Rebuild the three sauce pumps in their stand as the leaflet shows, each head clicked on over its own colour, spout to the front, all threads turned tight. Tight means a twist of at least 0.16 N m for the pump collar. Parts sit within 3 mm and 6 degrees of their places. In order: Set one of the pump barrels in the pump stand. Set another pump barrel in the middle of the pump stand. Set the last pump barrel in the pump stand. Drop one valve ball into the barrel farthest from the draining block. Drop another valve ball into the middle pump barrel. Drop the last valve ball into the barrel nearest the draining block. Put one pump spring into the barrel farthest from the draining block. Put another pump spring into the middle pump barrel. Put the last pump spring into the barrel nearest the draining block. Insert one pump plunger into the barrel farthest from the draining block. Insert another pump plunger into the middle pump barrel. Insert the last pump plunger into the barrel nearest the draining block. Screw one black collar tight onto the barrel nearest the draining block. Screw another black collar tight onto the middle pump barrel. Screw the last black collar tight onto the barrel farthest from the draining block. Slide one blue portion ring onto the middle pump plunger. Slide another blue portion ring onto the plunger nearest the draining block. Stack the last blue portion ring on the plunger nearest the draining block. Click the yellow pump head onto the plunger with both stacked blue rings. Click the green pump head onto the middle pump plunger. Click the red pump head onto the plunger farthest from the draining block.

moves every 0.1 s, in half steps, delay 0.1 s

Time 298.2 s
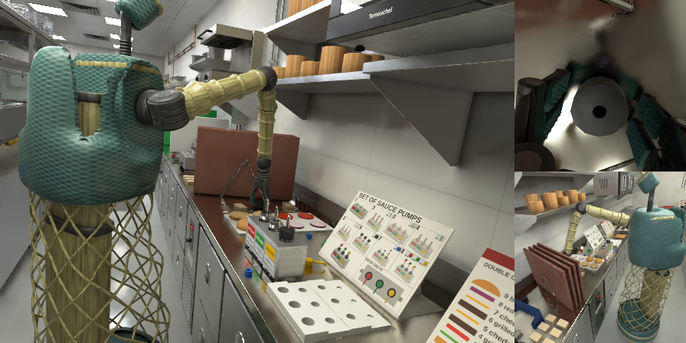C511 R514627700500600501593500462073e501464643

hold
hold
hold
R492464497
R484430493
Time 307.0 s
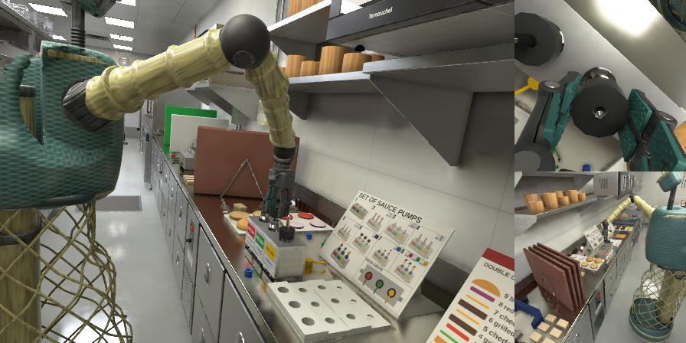C511 R523586538500600500430500572052e483462447

R500506500
hold
hold
hold
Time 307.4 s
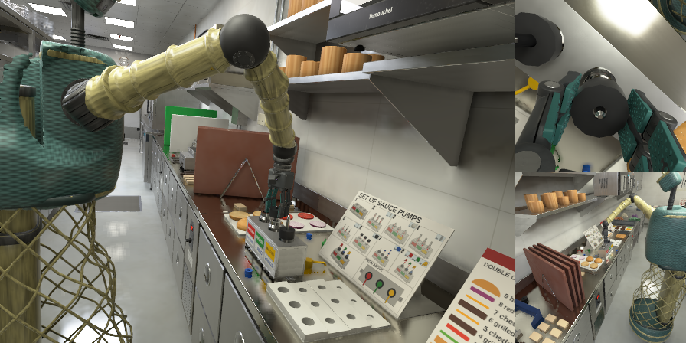C511 R523586538500600500430500572052e484462447

R498500501
R497496499
R498498501
R498500501
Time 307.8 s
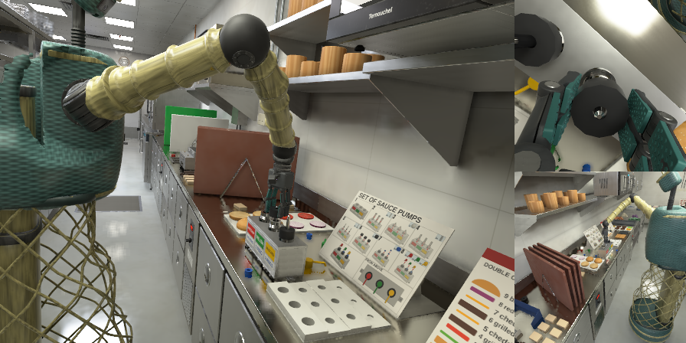C511 R523586538500600500430500572052e483462447

R498506501
R498510501
hold
hold
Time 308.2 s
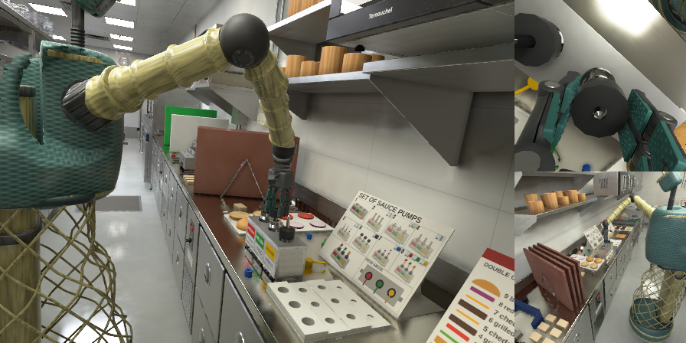C511 R523587538500600500430500572052e483462447

hold
R503516501
R503534501
R503534503e513518510
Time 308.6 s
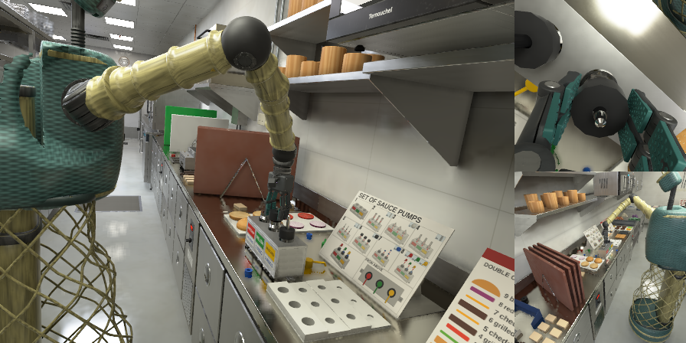C511 R523590538500600500430500572052e484463448

R503522503
R500512500
R497506499
hold
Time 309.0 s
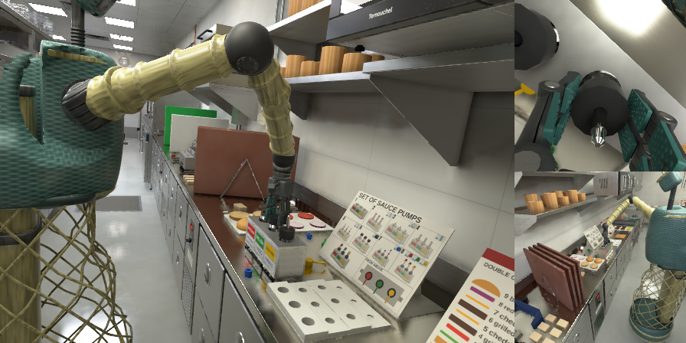C511 R524594538500600500430500571052e486465450

hold
R497504499
R497502497
hold
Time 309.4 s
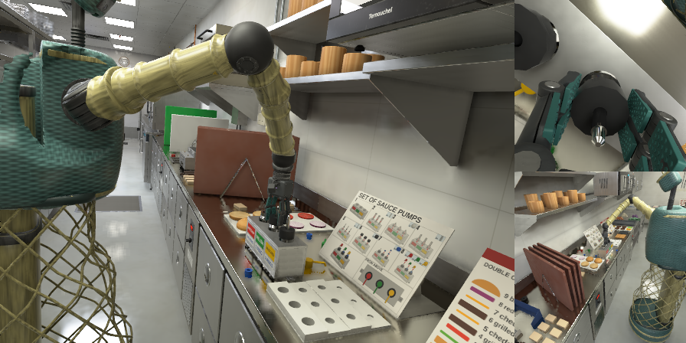C511 R524594538500600500430500571052e486465450

R497506499
hold
hold
hold
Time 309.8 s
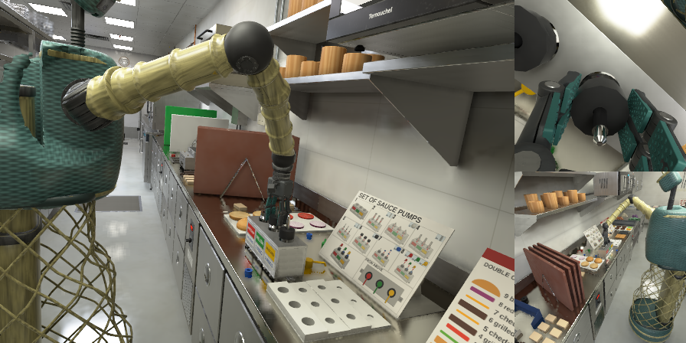C511 R524594538500600500430501571052e486465450

R497504499
R497502499
hold
R500502500
R498504501
